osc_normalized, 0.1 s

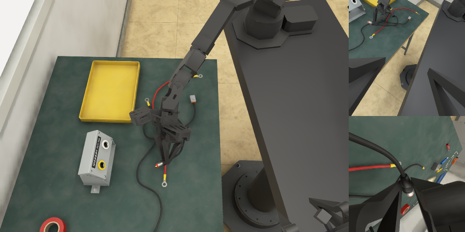R 472 16 73, 25 72 -65, -42 68 59, 15. L 241 217 257, 15 -67 -73, -97 -22 0, 66. Camera 465 285 786, -4 -49 -87, -99 12 -2

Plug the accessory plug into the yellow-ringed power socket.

[0.047, -0.008, 0.026, 0.097, 0.104, -0.139, 0.86, 0.000, 0.000, 0.000, 0.000, 0.000, 0.000, -1.00]
